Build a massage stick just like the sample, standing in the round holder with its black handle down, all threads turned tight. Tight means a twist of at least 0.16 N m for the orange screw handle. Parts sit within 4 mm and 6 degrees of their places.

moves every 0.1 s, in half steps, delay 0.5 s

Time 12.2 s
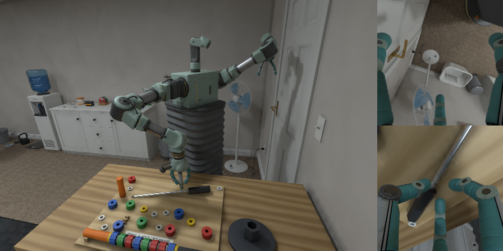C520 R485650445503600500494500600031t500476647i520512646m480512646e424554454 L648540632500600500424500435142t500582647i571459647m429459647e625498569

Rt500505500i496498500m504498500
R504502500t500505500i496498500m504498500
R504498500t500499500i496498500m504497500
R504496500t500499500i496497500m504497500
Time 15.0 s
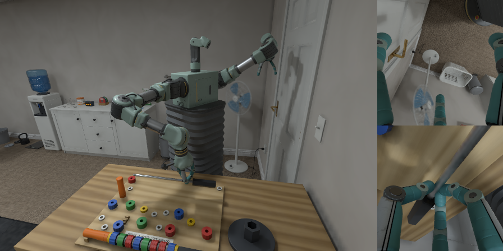C520 R493638438513599511515487598004t500482646i506503645m496503645e424552454 L648540632500600500424500435142t500582647i571459647m429459647e625498569

R544460456530542488500
R544462456530542488500
R544462456532542489500
R544462456534540490500
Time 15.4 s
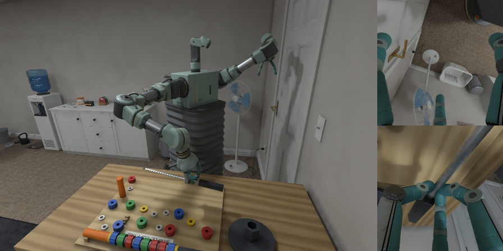C520 R501632430526595520536471589004t500482646i506503645m496503645e428551452 L648540632500600500424500435142t500582647i571459647m429459647e625498569

R543462458537540489500
R542462460537540489500
R541462461537540489500
R538464462536538491500
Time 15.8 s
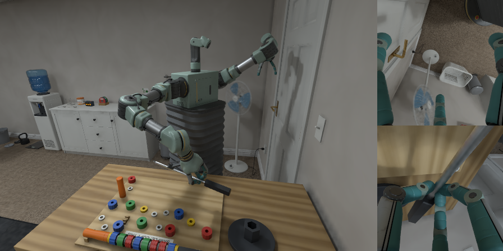C520 R509627423537589528552455572004t500482646i505503645m496503645e434551449 L648540632500600500424500435142t500582647i571459647m429459647e625498569

R537466464537538492500
R537466464537538492500
R539466465537538492500
R538468467537538492500
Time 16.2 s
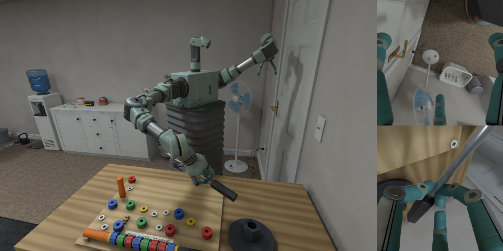C520 R516621416549580535563440550004t500482646i505503645m496503645e441553446 L648540632500600500424500435142t500582647i571459647m429459647e625498569

R538470467537538492500
R535472467537538492500
R534474469537538492500
R531474470537538492500
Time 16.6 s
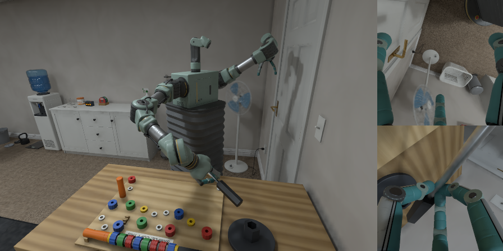C520 R522616410560570539567430523004t500482646i505503645m496503645e448555444 L648540632500600500424500435142t500582647i571459647m429459647e625498569

R531476470536540491500
R530478471536540491500
R530480471536540491500
R528482472536540493500
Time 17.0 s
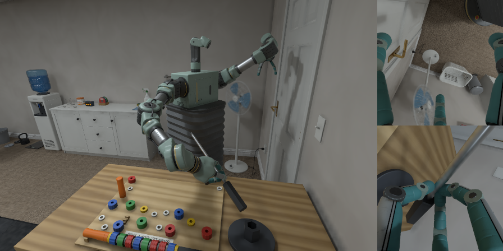C520 R529611403572558539565425490004t500482646i505503645m496503645e456559442 L648540632500600500424500435142t500582647i571459647m429459647e625498569

R528482472536540493500
R527484474536540493500
R526486476536540491500
R523488476536540491500
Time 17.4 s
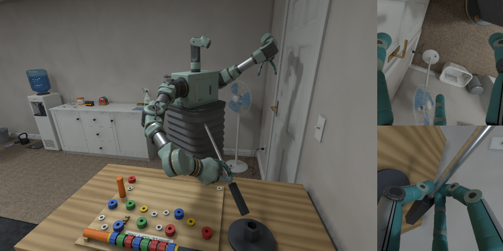C520 R534608398582547533557427463004t500482646i505503645m496503645e459562442 L648540632500600500424500435142t500582647i571459647m429459647e625498569

R523488476537538489500
R520490477538538490500
R521490480538538490500
R518492481538538487500
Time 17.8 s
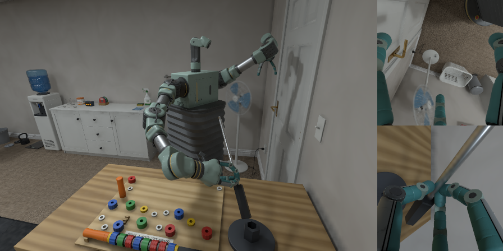C520 R539606393590538523544435438004t500482646i505503645m495503645e459564442 L648540632500600500424500435142t500582647i571459647m429459647e625498569

R518492481538536487500
R517492482539536485500
R517494482539536485500
R515494483538536483500
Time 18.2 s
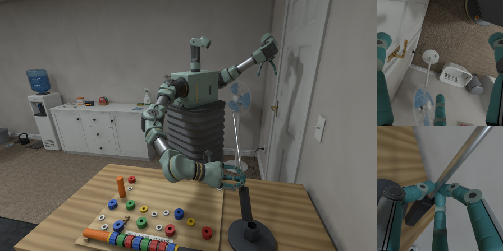C520 R543604388595530511526447419004t500482646i505503645m496503645e457566443 L648540632500600500424500435142t500582647i571459647m429459647e625498569

R515496483538534483500
R514496485539532481500
R514498485539532481500e500516504
R511510488534528481500
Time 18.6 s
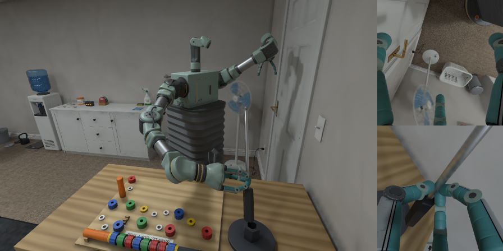C520 R546604385597523499508462408004t500482646i505503645m495503645e455568444 L648540632500600500424500435142t500582647i571459647m429459647e625498569

R509526489528524484500
R506534494519516488500
hold
R499512502504504498500
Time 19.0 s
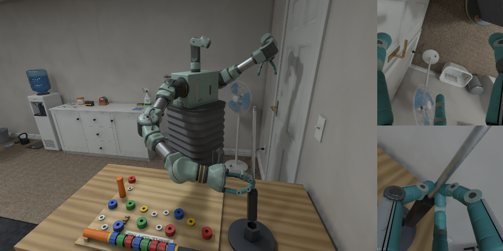C520 R548603381598515485488482402004t500482646i505503645m496503645e452571445 L648540632500600500424500435142t500582647i571459647m429459647e625498569

R498500503
hold
hold
hold
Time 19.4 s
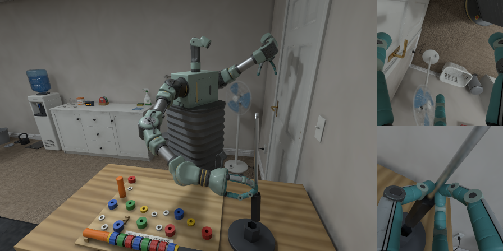C520 R550607379596510475475499403004t500482646i505503645m496503645e453575447 L648540632500600500424500435142t500582647i571459647m429459647e625498569

hold
R500494504
hold
hold
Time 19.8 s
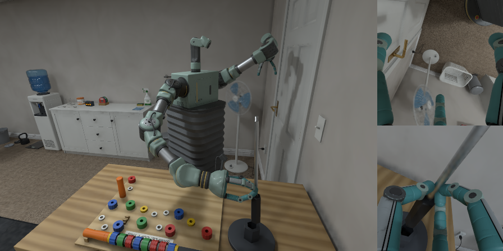C520 R549609379596510474474500403004t500482646i505503645m496503645e453576447 L648540632500600500424500435142t500582647i571459647m429459647e625498569

hold
hold
R498498503501502503500
R498500503504504505500
R496506502505506507500
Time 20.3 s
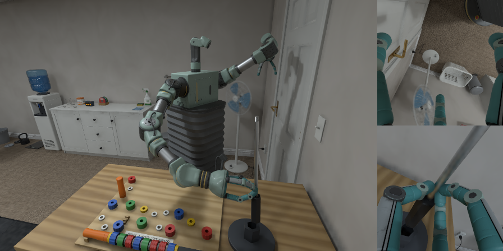C520 R549608379596510474474500403004t500482646i505503645m496503645e453576447 L648540632500600500424500435142t500582647i571459647m429459647e625498569

R496510502506508510500
R496518502
R498520503503506506500
R498516503
hold
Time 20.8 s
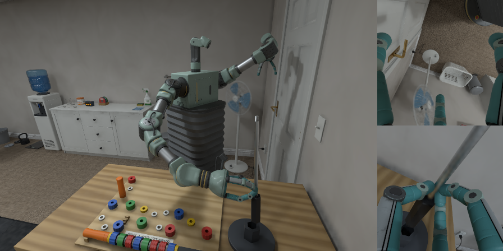C520 R549609379596511474474500404004t500482646i505503645m496503645e452576447 L648540632500600500424500435142t500582647i571459647m429459647e625498569

R498500503500500500500
hold
hold
hold
